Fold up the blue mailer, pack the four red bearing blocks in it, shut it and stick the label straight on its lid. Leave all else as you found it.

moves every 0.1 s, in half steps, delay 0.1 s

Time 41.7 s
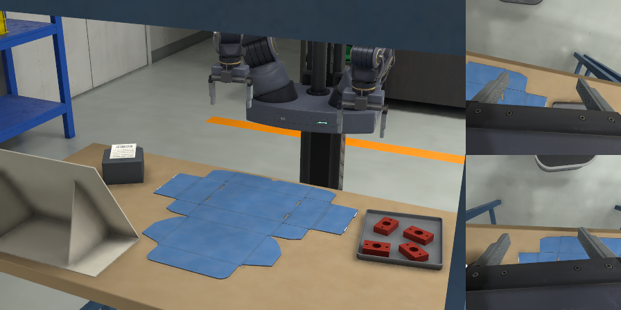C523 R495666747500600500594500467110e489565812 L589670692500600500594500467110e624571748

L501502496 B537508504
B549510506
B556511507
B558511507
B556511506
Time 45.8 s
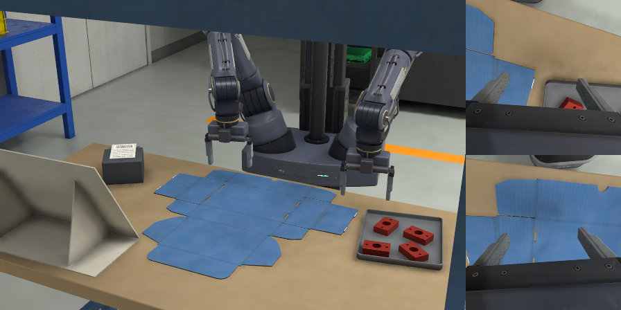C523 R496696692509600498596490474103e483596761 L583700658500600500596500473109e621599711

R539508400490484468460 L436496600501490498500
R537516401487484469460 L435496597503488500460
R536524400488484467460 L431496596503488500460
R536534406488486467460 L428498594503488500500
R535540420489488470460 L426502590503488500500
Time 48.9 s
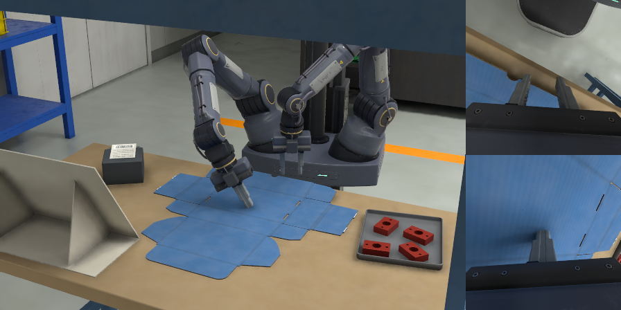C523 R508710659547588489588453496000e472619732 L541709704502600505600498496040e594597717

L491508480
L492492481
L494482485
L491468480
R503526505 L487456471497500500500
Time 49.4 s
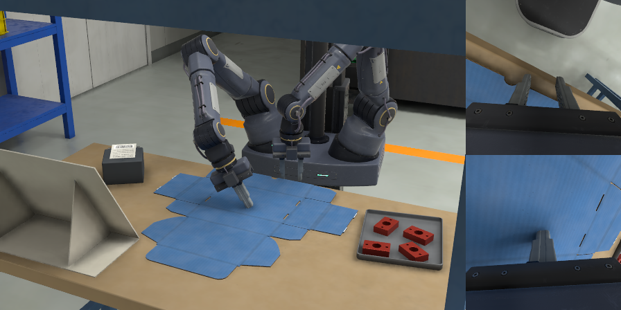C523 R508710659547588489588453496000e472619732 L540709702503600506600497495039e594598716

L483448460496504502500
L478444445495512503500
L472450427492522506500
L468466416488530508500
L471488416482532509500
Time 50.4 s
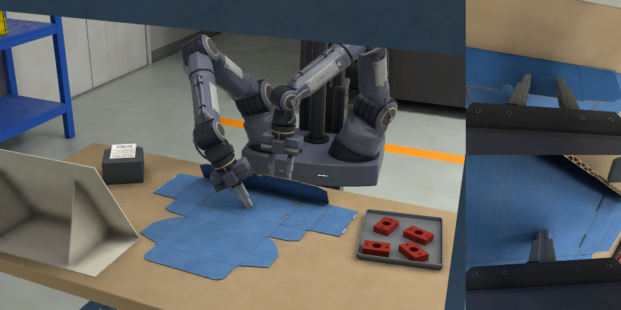C523 R507710658546588489588453496000e472619732 L528699674492599486590501457040e593601710

L509468518508488496500
L532442537515482494500
L559446536
L583466525501500498500
L601480513494508501500
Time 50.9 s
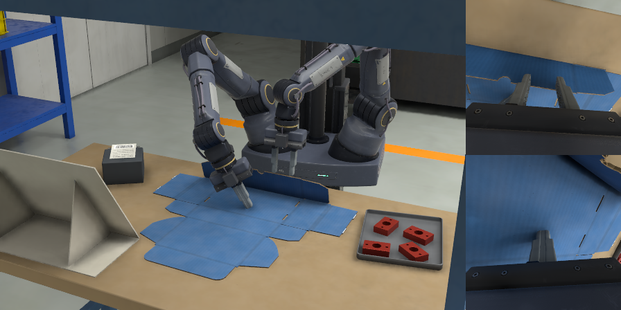C523 R507710658546588489588453496000e472619732 L536692678495599490593501463040e603596716

L603492504493512502500
L601504503493512502500
L590528501494508501500
L574560499
L552570478
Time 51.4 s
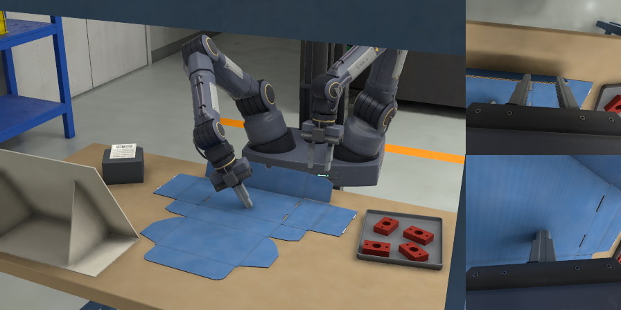C523 R507710658546588489588453496000e472619732 L561694678492598484589500455040e620593723

L527554445
L496520427501500498500
L469488428504500498500e477524450
L445472444508500499500
L428474464514500499500
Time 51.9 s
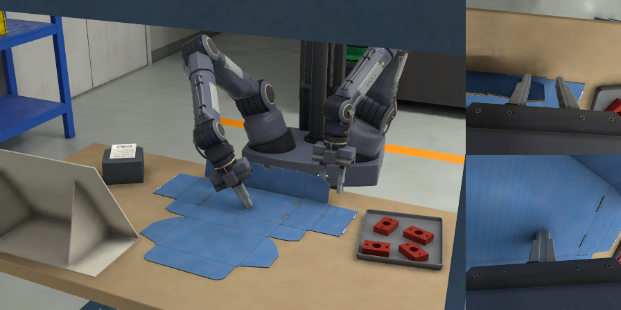C523 R507710658546588489588453496000e472619732 L562701663493599487589500455040e614599711

L417486494520502498500
L416500524523500503500
L430516551519500508500
L453528570512500510500
L473524542506500508500
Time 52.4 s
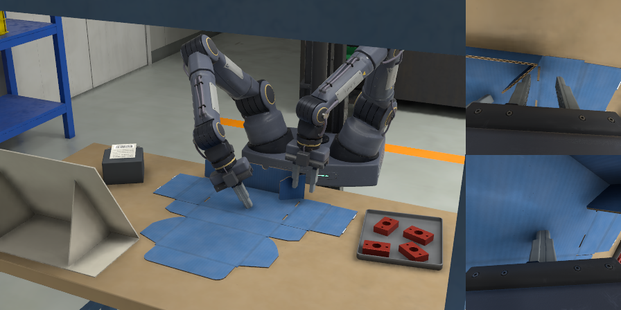C523 R507710658546588489588453496000e472619732 L542701667491599504589510455040e604604703

L486506476500500503500
L496492419497502497500
L506490401496506492500
L516494405496514489500
L528498404493520486500
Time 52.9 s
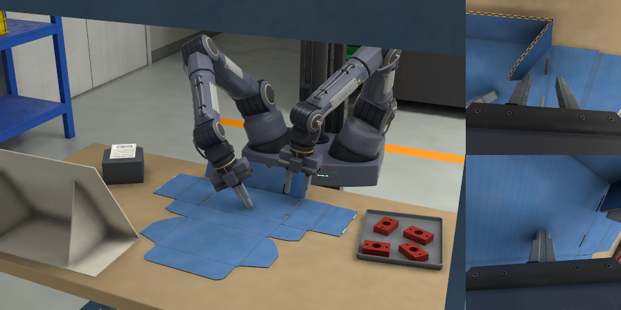C523 R507710658546588489588453496000e472619732 L540702655493600505587509452040e599611696

L533502403491524485500
L536502403490526484500
L535502404490526484500
L536502403491526482500
L523514410493522486500
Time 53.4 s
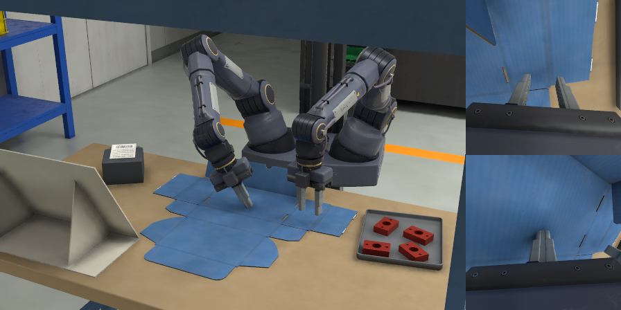C523 R507710658546588489588453496000e472619732 L549702629507600498574493433040e593623687

L501534420494514492500
L490544443
L493538474498502499500
L498522493
L500510500
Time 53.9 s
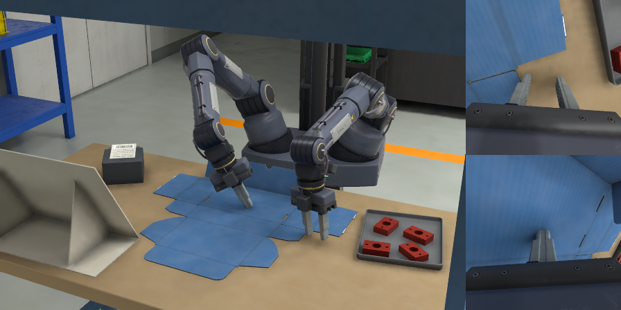C523 R507710658546588489588453496000e472619732 L549711614512599494567487427040e586636681

hold
hold
L486504501
L472502500500502500500
L473502501
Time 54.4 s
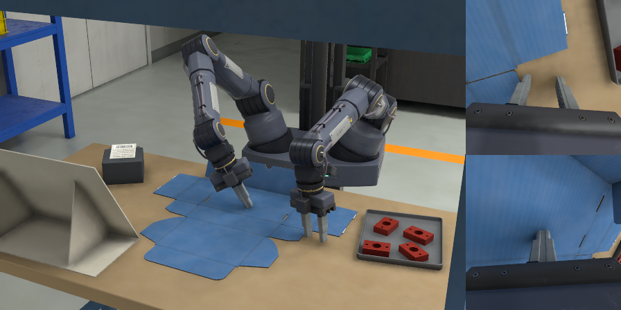C523 R507710658546588489588453496000e472619732 L547711614512599494566487426039e584638680

L485498503
L487488503
L487474503
L482458506
L478452511501500506500
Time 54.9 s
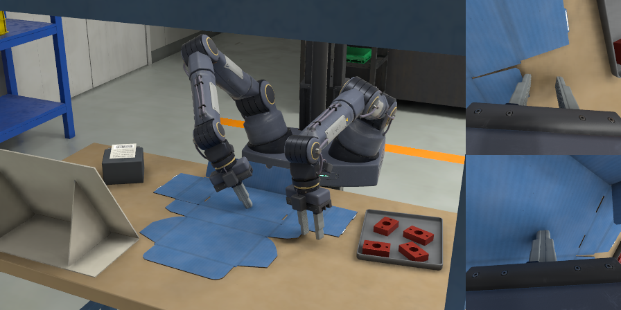C523 R507710659546588489588453496000e472619732 L546706614513599494566487426039e583638681

L468450517502500510500
L458452523505498512500
L446458528506496515500
L439468533506494515500
L431486539507490516500
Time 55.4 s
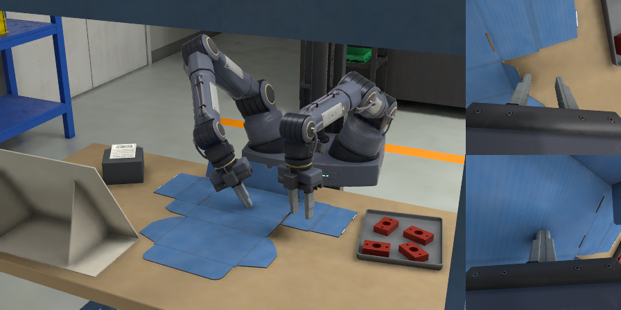C523 R507710659546588489588453496000e472619732 L536694619504600498568496427040e580635683

L434496539507488514500
L438512537507486514500
L445528535507486514500
L453542531507486511500
L463548526507488511500
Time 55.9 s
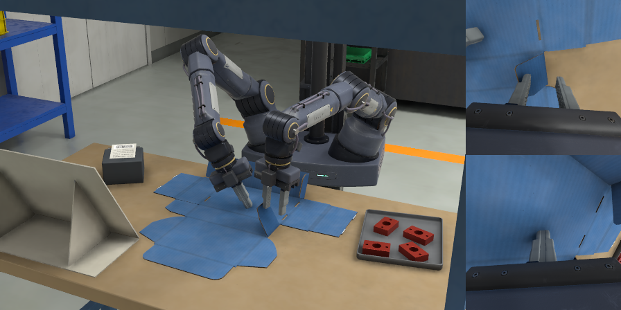C523 R507710659546588489588453496000e472619732 L520699629493600504577508436040e577636685

L473552520507490511500
R508522509 L483546517505488509500
R508508509 L507514526499478504500
R504490514 L531480541492470501500e553418523
R495464537 L546466554487478500500
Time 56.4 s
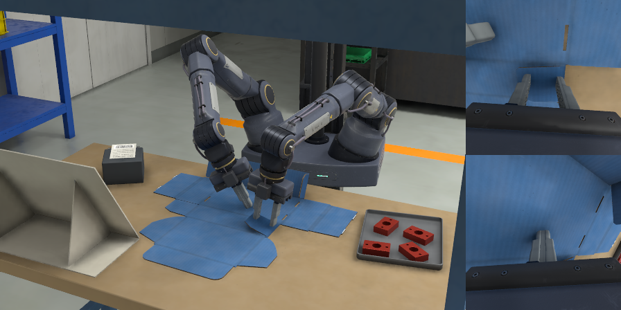C523 R508710659546588490588453496000e473618733 L519706635486599503586513450040e583629686

R483446556 L545476555486492501500
R484458541 L529488537
L511498515
R500500500
hold
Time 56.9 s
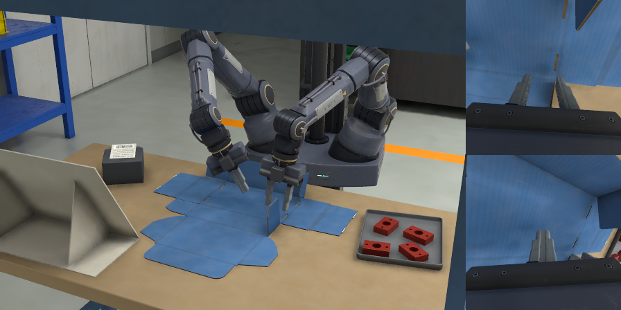C523 R505702667546588490588453496000e472612741 L525703642486599496587511453040e591618692

L500498503
hold
hold
hold
R486480535503510513540 L485500524500502510460
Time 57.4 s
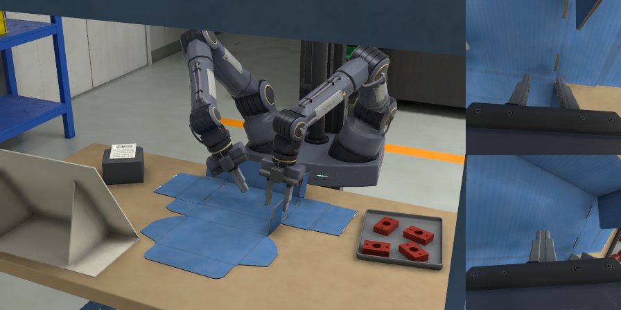C523 R505702667546588490588453496000e472612741 L525703643486599496587511453040e590618692

R470460568507520524500 L468500549502504520500
R463448586507526529500 L455506567505504525500
R464456584507526529500 L447516565511504525500
R466464589506526531500 L443518557510504519500
R469472594504526529500 L446512544505502512500
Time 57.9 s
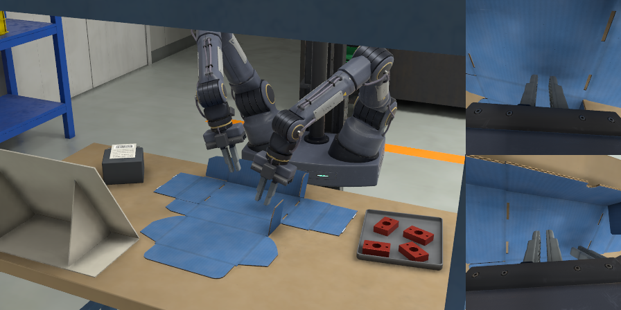C523 R496692687521597488594477474023e481597763 L513706657468595503582529451003e593616692

R475482599500524528500 L449506536502500507500
R479488604497524529500 L453508531503500505500
R480498600497524526500 L472514521
R477512590499520523500 L492522506
R470544574500512516500 L502530501
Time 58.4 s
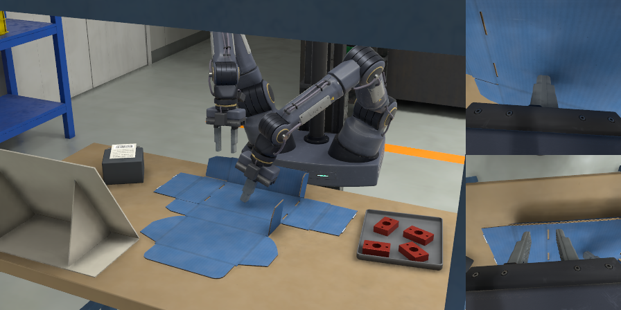C523 R490690713494599484589498454040e487592789 L503709663464593505581533451000e587619692

R462570549 L503528500
R446568512 L503524500
R437544476
R446508443503500500500
R466482428505502497500
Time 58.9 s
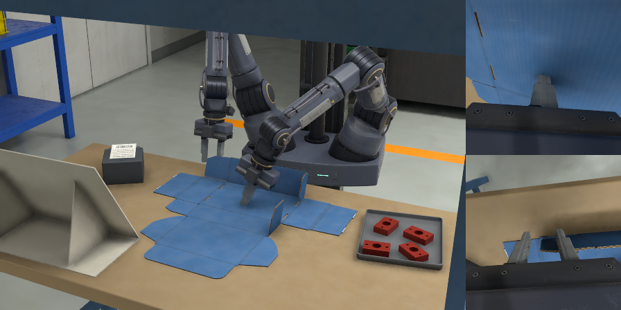C523 R477701713492598484588499453041e485592781 L503710663463593504580534452000e587620691

R492482418512502492500
R522482417513500487500
R556492432512498482500
R577506454509500479500
R587522486502500481500
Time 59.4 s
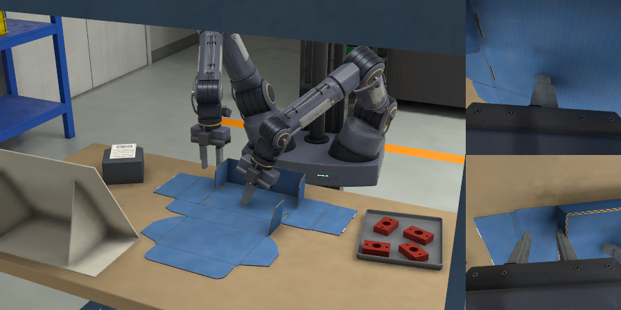C523 R485700695506600495588493453039e482597763 L503710663463593505581534452000e587620691

R576528508496500486500
R522514492497500495500
R459494458500500503500
R422488446503496505500
R413492452505490509500
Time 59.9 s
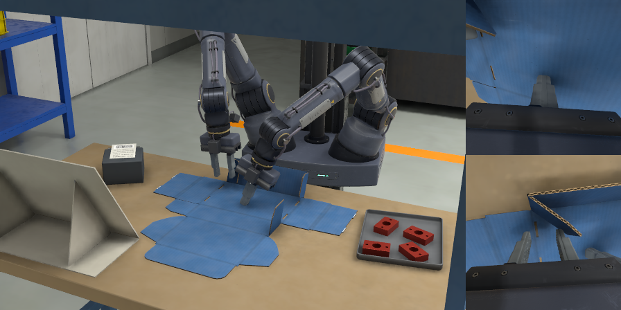C523 R485702689509599495588489454040e480599756 L503710663463593505580534452000e587620691

R408496461507482514500
R405500468509478515500e475530464
R401502473509474515500
R401502473507474516500
R401502473509474518500
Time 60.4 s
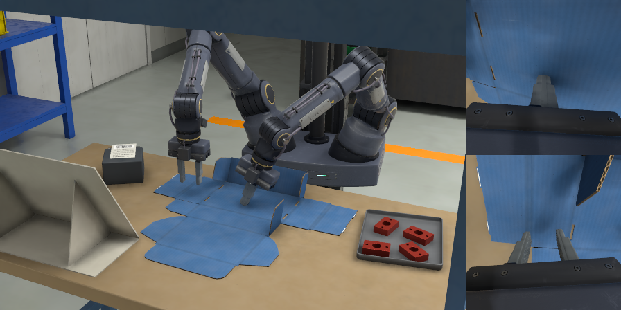C523 R460702680497600503596504472040e474607746 L503710663463593505581534452000e587620691

R405506471507476516500
R424524460505482512500
R444540454502490507500
R473542467
R492530488
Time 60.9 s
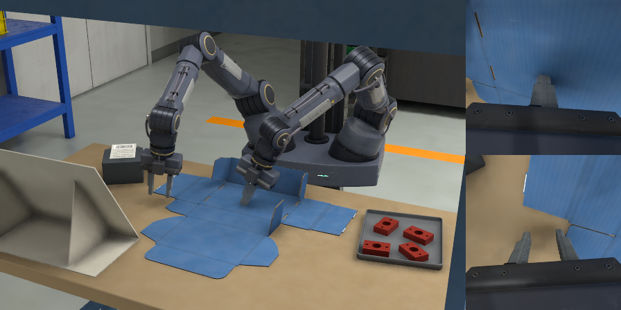C523 R442709671488599507598513486040e470619735 L503710663463593505581534452000e587620691

R500516500
hold
hold
R511502493
R519500487502498501500
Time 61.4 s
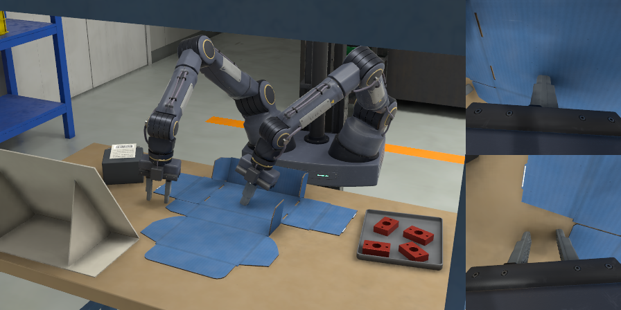C523 R442711670488599506598513486039e470619734 L503710663463593505580534452000e587620691

R519500487
R509498495
R507488498498500499500
R508474496
R512458495497500497500
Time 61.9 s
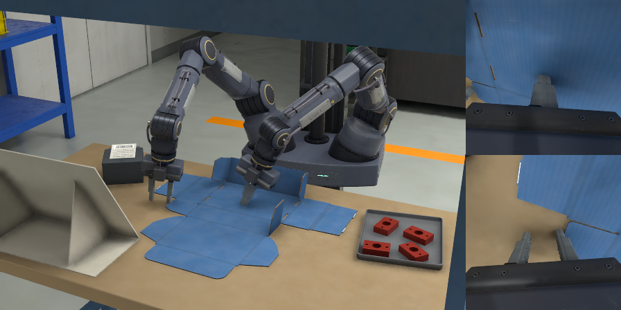C523 R444708669487599507598514487039e471619734 L503710663463593505581534452000e587620691

R519452490497500495500
R528450484496500492500
R539452481495500491500
R552458475492504488500
R560468472492508488500
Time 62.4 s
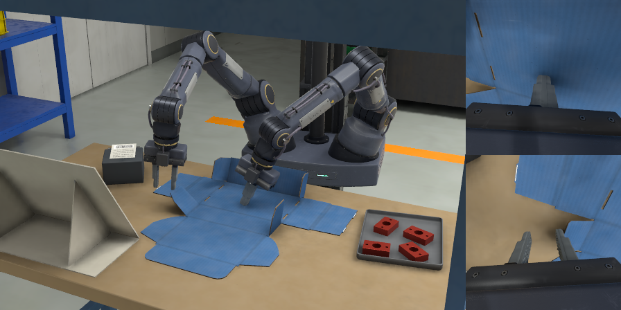C523 R450696665493600504599507486039e473615736 L503710663463593505581534452000e587620691

R571482468493510486500
R572496469493512486500
R568510471493514486500
R563526474493514486500
R552542478495512488500
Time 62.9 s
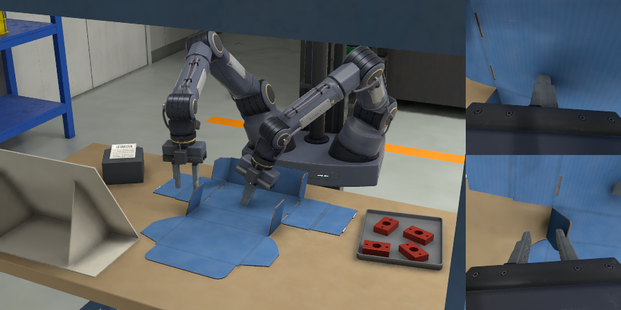C523 R468697657505600497597494475040e476616733 L503710663463593505581534452000e587620691

R542550483495512488500
R531552487495512488500
R522548492495510491500
R513532497
hold
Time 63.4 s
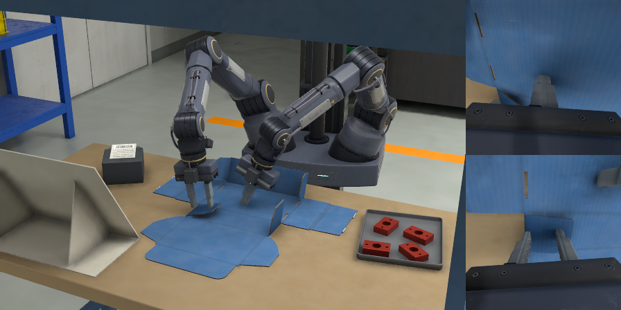C523 R475709654513599493593485467040e475620730 L503710663463593505581534452000e587620691

R500500500500500500500
hold
R500500500500500500496
R514496486503512500500
R533490463504526501500
R525474466506524505500
